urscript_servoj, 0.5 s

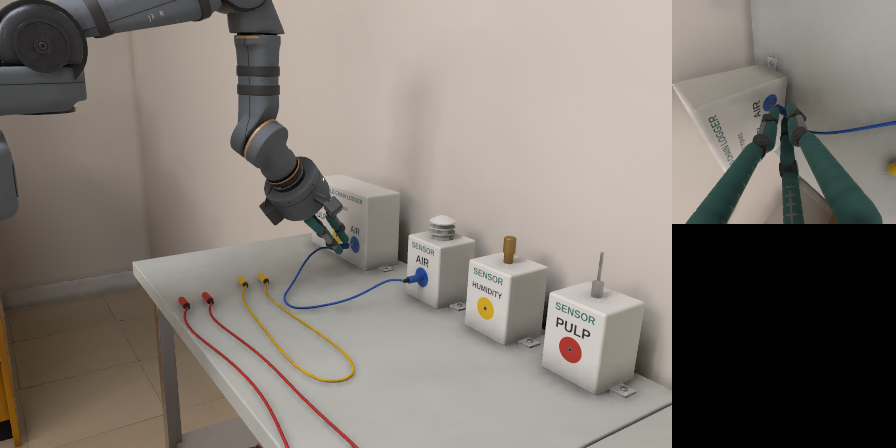R joints -23 20 63 117 150 50 44, 695 146 59, 63 23 -74, -40 -72 -57, 14. Torso joints 886. Base. Camera 133 -790 403, 49 83 -27, 86 -51 1
servoj([-0.4056, 0.3571, 1.1065, 2.0453, 2.6111, 0.8682, 0.7766])
rq_move(226)
set_torso([0.886])
set_base([0.000, 0.000, 0.0000])

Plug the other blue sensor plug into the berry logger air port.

servoj([-0.3978, 0.3480, 1.1102, 2.0099, 2.6116, 0.8326, 0.8020])
rq_move(255)
